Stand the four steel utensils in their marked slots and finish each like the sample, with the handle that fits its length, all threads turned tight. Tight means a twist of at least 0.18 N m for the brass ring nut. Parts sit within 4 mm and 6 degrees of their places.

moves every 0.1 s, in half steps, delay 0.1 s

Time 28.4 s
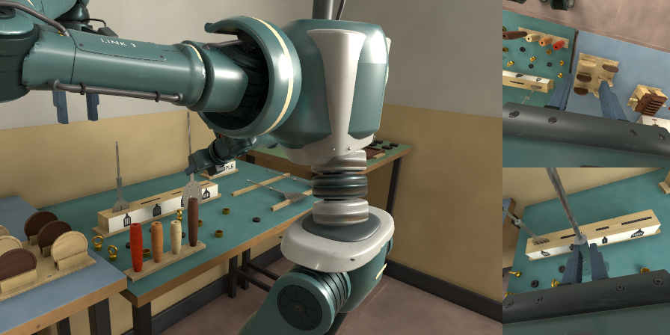C518 R457586506436553556566501575013e532562540 L424536414500600500434500425042e435505344

hold
R500500500
hold
R498500501
R478500510
R456498519
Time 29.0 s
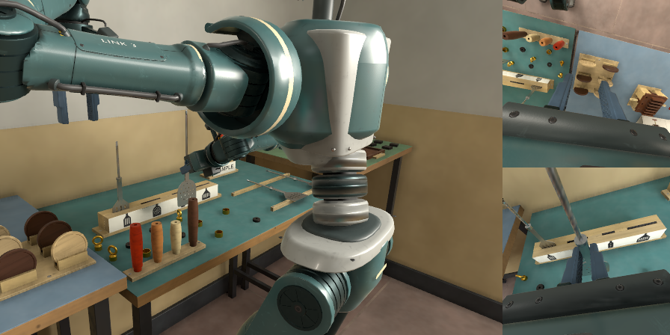C518 R455585504434550557566501575013e529563537 L424536414500600500434500425042e435505344

R440498527502498499500
R434500529e477480502
R432498530e474478501
R432498530e474482496
R436502528e476486495
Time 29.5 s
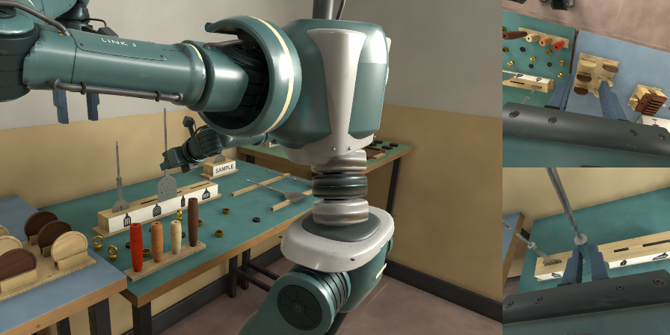C518 R438585512434549557565500576013e523559537 L424536414500600500434500425042e435505344

R443506525e477490493
R458512519e485496491
R473516512e492500492
R487514506
hold
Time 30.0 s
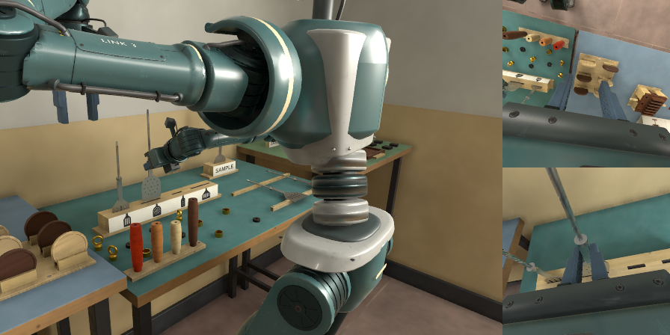C518 R426588517434549557565500576013e518557535 L424536414500600500434500425042e435505344

hold
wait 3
R500504500
R500508500
R500510500
R500510500
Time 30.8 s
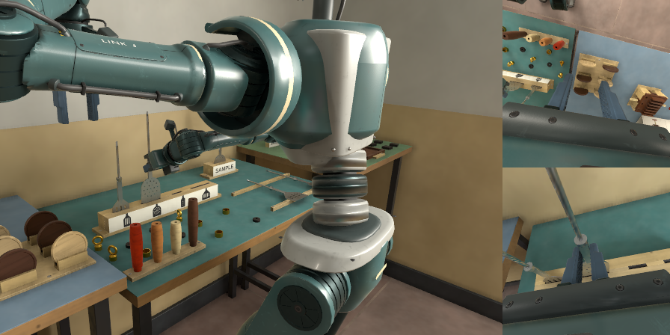C518 R426589517434549557565500576013e518557534 L424536414500600500434500425042e435505344

R499510498499500503500
R500510500
hold
hold
hold
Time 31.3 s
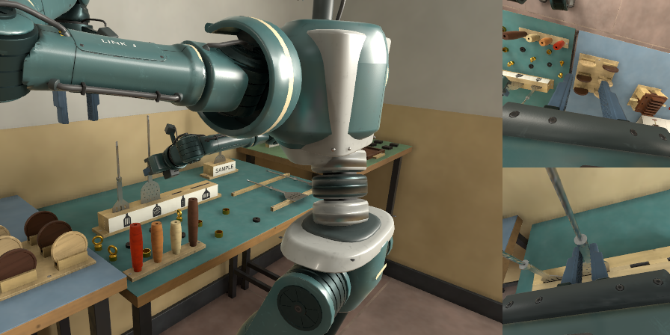C518 R425592517434549557565501576013e519559534 L424536414500600500434500425042e435505344

R500514500
R500530500
R502536499502500499500
R501532497
R501520497
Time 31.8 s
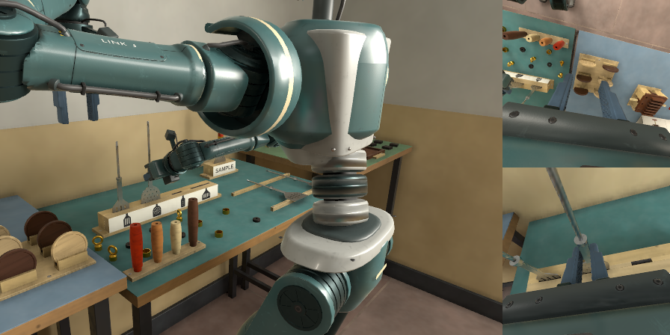C518 R426597517434549557565500576013e520561532 L424536414500600500434500425042e435505344

R500506500e496496500
hold
hold
R500500500500502500529
hold
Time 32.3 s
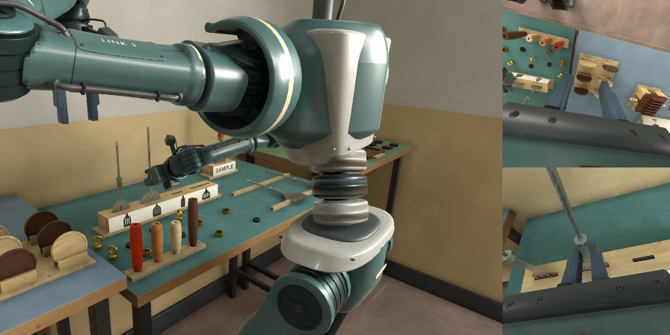C518 R426599517434549557565500576013e519561532 L424536414500600500434500425042e435505344

R500500500500500500500
hold
hold
hold
hold
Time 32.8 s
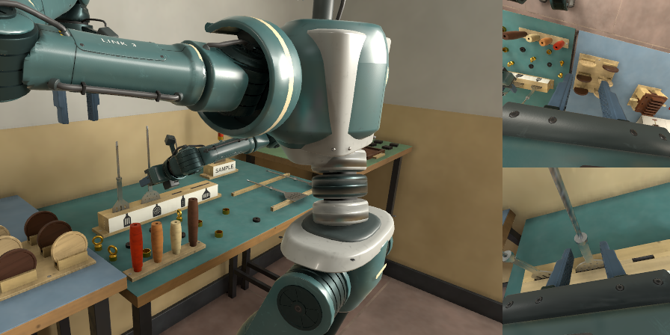C518 R426599517434549557566500575042e519561532 L424536414500600500434500425042e435505344

hold
R502496499
R511476491
R523456483497500497500
R546450490491500491500
R570458506486500482500e533482544
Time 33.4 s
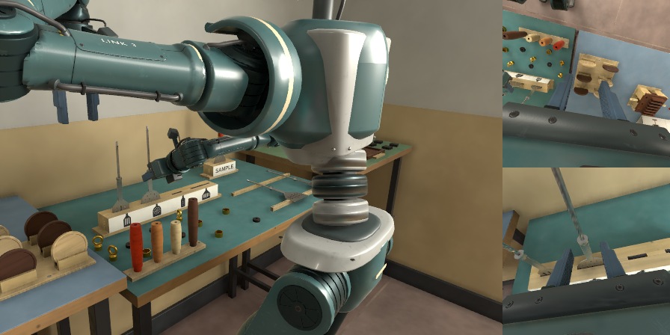C518 R429593515435551556566501575042e520560533 L424536414500600500434500425042e435505344

R588474526481500478500e554480557
R598490544481500476500e572480560
R599500556480500474500e587476558
R597506562478500475500e594472554
R596510564478500475500e596466549
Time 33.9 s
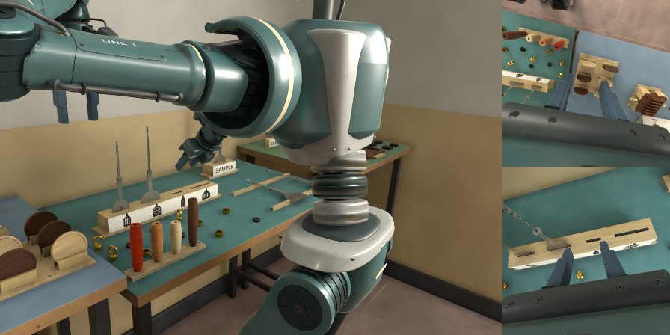C518 R454588525448572545565500576042e536555548 L424536414500600500434500425042e435505344

R595512567480502474500e597462542
R594512568479502477500e598454533
R592512569479500477500
R590510569478500475500
R590508569478500475500
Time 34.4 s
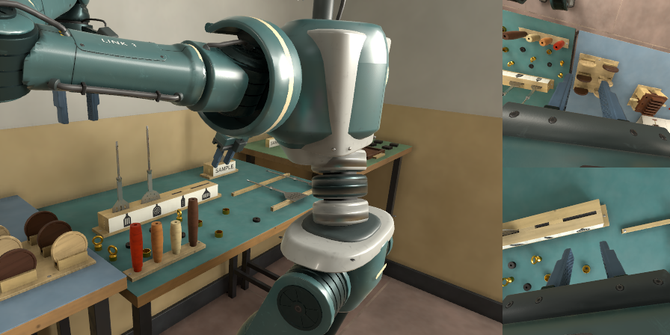C518 R479591544466589529565500576042e563544559 L424536414500600500434500425042e435505344

R590508569480500474500
R590510569481500476500
R588510570479500477500
R588510570478502475500
R587510568478500475500
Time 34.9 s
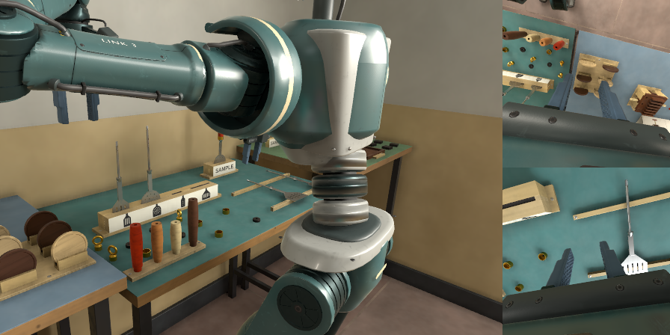C518 R503593563488599511565500576042e583531560 L424536414500600500434500425042e435505344

R587510568479500477500
R588510570481500476500
R588512570481500476500
R587516568479500477500
R589518568480500474500
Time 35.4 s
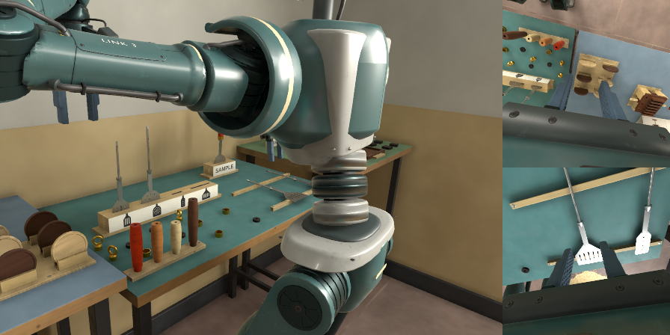C518 R528596583511599491565500576042e589527558 L424536414500600500434500425042e435505344

R588524566480498474500e471510509
R584530566481498476500
R577540560481500478500
R568550549483500477500
R548554534488500483500
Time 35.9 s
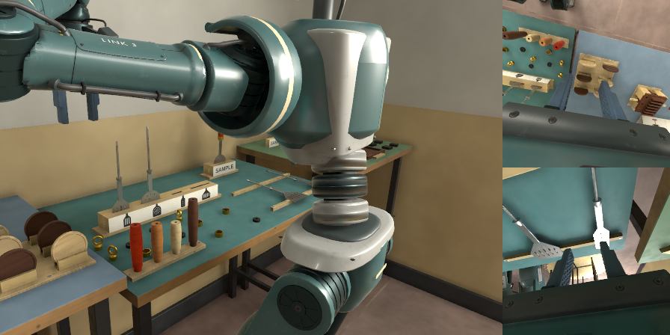C518 R550605600532591472566500575042e580531560 L424536414500600500434500425042e435505344

R523552516496498491500
R510534507500498496500
R502514504
hold
R498500501
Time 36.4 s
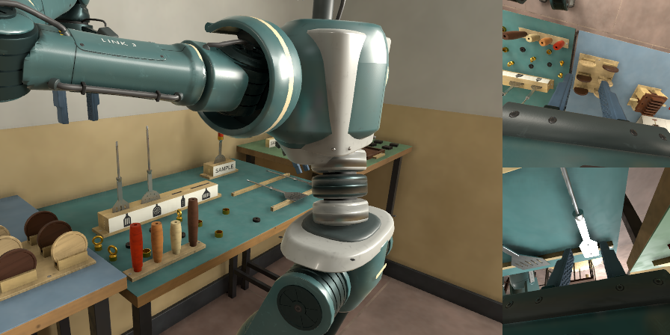C518 R555614603538587468565499576042e569538560 L424536414500600500434500425042e435505344

R500500500
R500518500
R500540500
R498552501
R499550503501500502500
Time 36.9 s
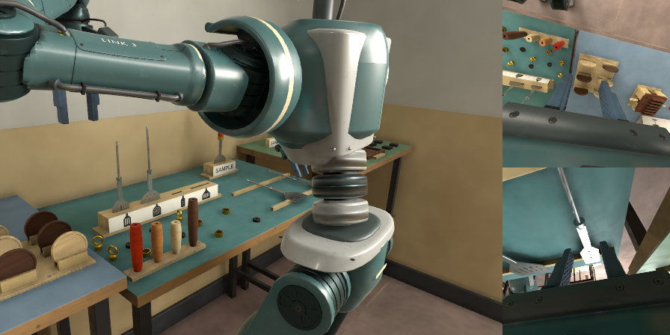C518 R555620604538587469565499576042e566541560 L424536414500600500434500425042e435505344

R500532500
hold
hold
hold
R499500503500500500460
R500500500500500500460
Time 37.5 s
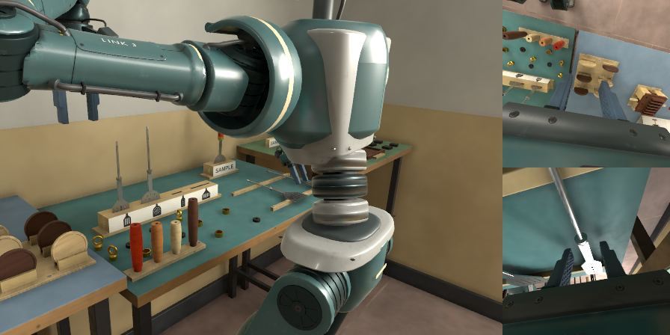C518 R555625604537588469565500576042e561545558 L424536414500600500434500425042e435505344

R500500500500500500462
hold
R498500501
hold
hold
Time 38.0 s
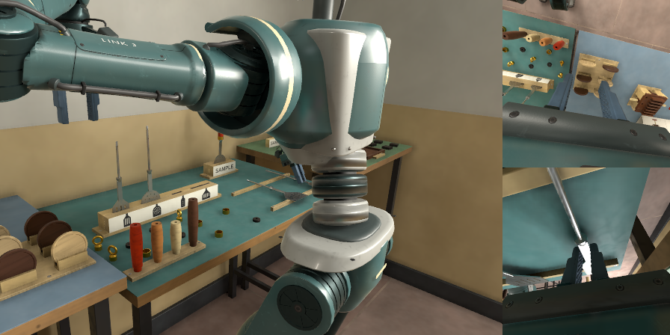C518 R555625604537587469565500576013e560545558 L424536414500600500434500425042e435505344

hold
R500476500
R497452497503500501500
R488444488508502508500
R475448478511502515500
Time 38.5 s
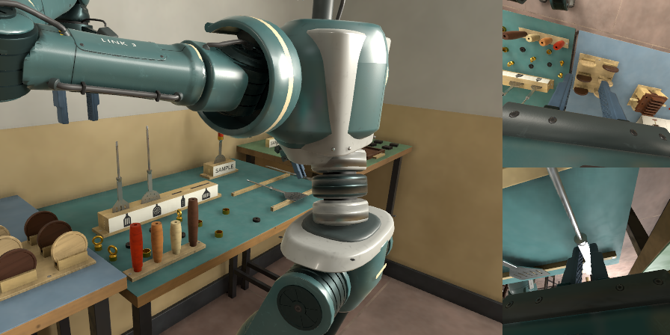C518 R554619603536588471565499576013e566542559 L424536415500600500434500425042e435505344

R462452469515500519500e582450498
R442456453519500524500
R428460440521500528500
R421466435521500528500
R418472434523500527500
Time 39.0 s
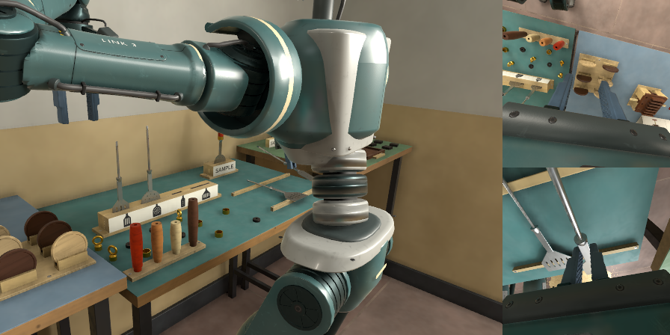C518 R540606592516598487565499576013e588529558 L424536414500600500434500425042e435505344

R415478433523500527500
R415480433521500528500
R416482434521500528500
R416482434524500529500
R415482433524500529500
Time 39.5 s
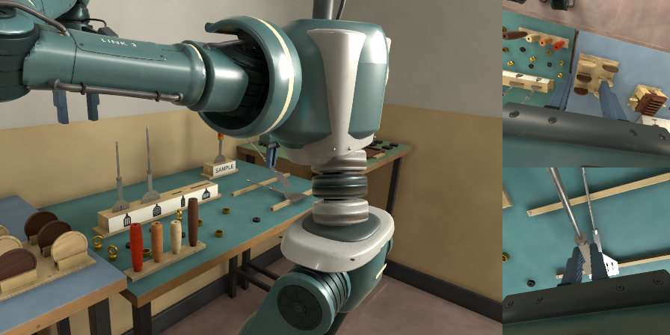C518 R518601573491599509566500575013e594525557 L424536414500600500434500425042e435505344

R417482432523500527500
R417484432523500527500e466530508
R417484432523500527500
R418480434524502529500
R420478433524502529500
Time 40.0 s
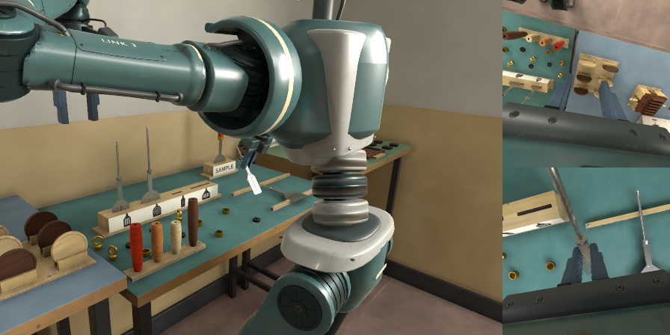C518 R495596554466589529565500576013e586533558 L424536414500600500434500425042e435505344

R419478431525500526500
R419478431525500526500
R419474431526500528500
R421474430524500529500e410564470
R423474431523500527500e407556463
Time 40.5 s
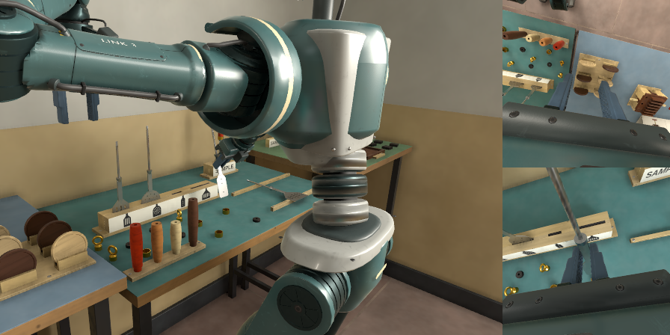C518 R473590535445569548566501575013e566552554 L424536414500600500434500425042e435505344

R430474437522500525500e416546459
R447480449518500521500
R465486465512498512500
R485494485504498505500
R497498497501500502500
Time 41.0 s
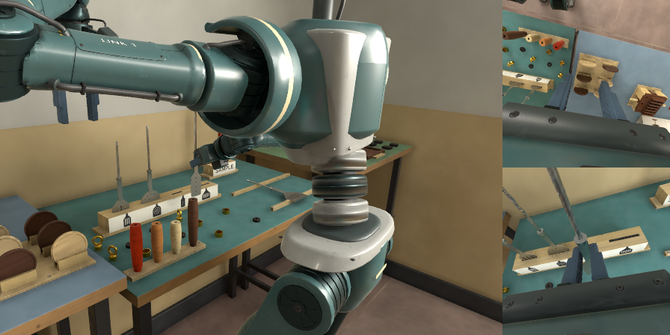C518 R459585521434550557566501575013e546563544 L424536414500600500434500425042e435505344

hold
hold
R483500516
R465498531
R454498540
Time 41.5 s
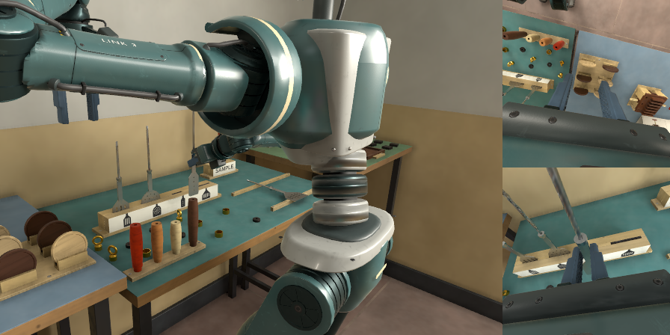C518 R456585523434549557566501575013e546563544 L424536414500600500434500425042e435505344

R451500543503498501500e483482512
R453502543e483482512
R458506538e487488506
R469512529e491494500
R479518518
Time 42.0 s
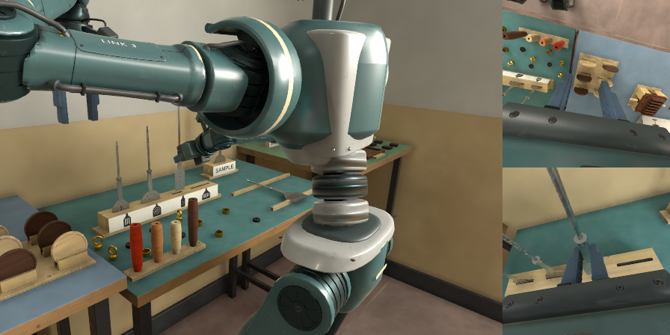C518 R444586534434549557565500576013e541560546 L424536414500600500434500425042e435505344

R491514509
hold
hold
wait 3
R500504500
R500508500
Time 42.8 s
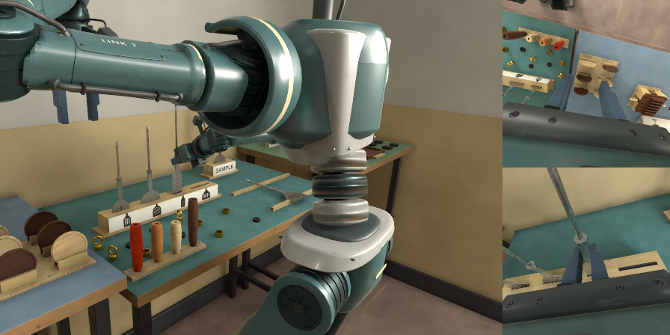C518 R442588536434549557565500576013e541560546 L424536414500600500434500425042e435505344

R499510498
R499510498
R500510500
R500508500
R502506499
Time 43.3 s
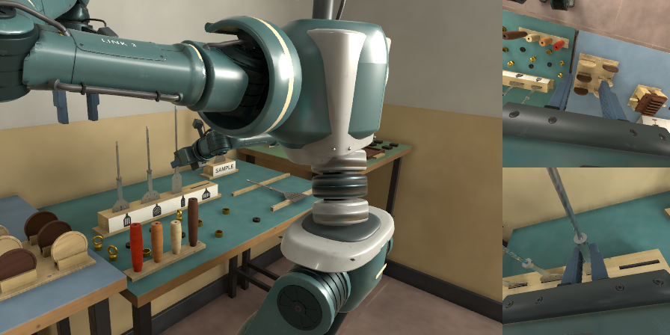C518 R442591536434549557565500576013e541561545 L424536414500600500434500425042e435505344

R502502499
hold
hold
R500516500
R500530500
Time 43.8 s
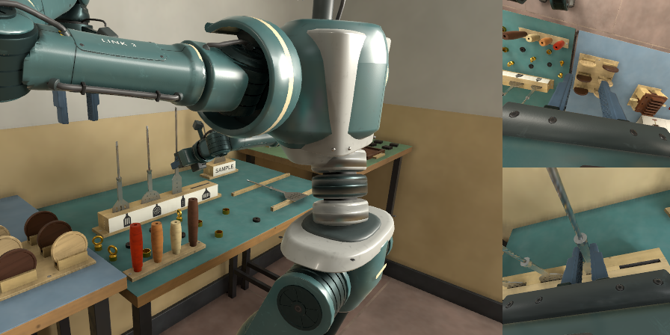C518 R442592536434548557565500576013e541561545 L424536414500600500434500425042e435505344

R500536500
R500532500
R502520499
hold
hold
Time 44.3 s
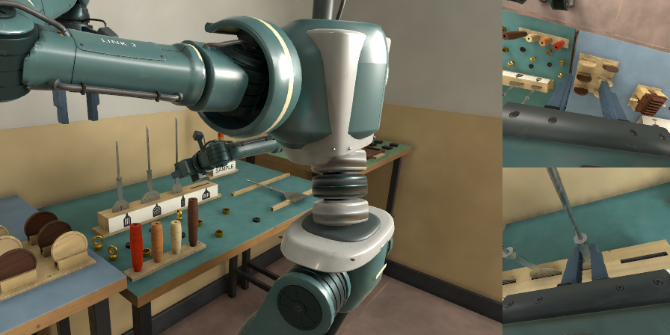C518 R442599536434548557565500576013e542564543 L424536414500600500434500425042e435505344

hold
R500500500499500498529
hold
hold
hold
hold
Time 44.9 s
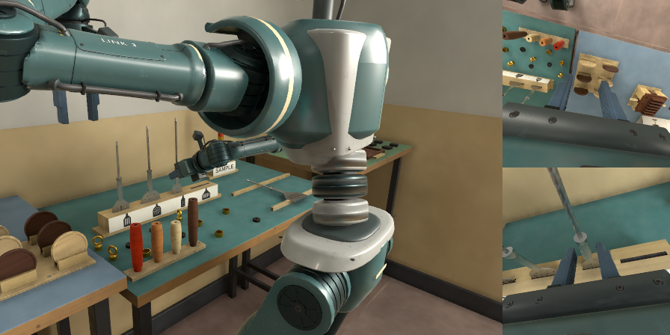C518 R442599536434549557565500576036e542564543 L424536414500600500434500425042e435505344

hold
hold
hold
R509494491e500496504
R527488477e507498506
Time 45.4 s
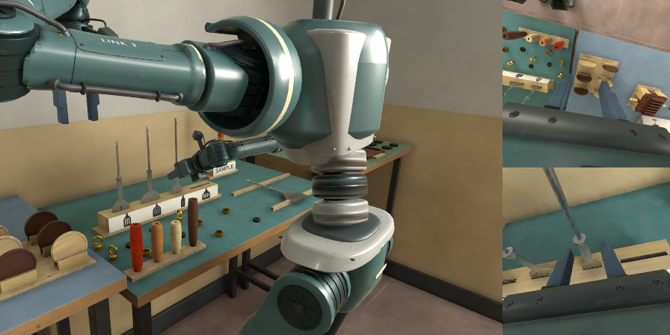C518 R443599536434549557565500576042e542564543 L424536414500600500434500425042e435505344

R551486473494500492500e523496512
R577488481481500478500e540486522
R592492501473500468500e555470535
R602500523468500462500e567456542
R605502539467500460500e576446543
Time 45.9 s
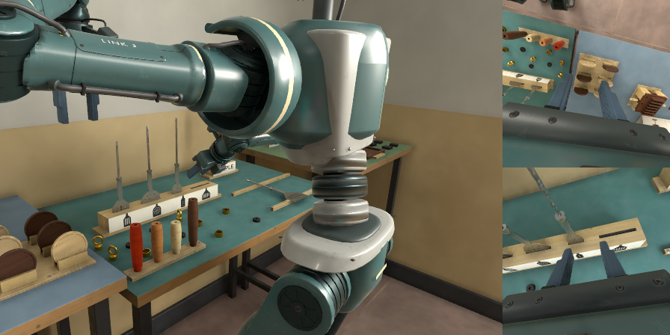C518 R461596532444567548565500576042e550560548 L424536414500600500434500425042e435505344

R604502548467500460500e579438539
R601504554467500460500e576434532
R596506558465502461500e570434526
R595506561465502461500
R593506562466500463500
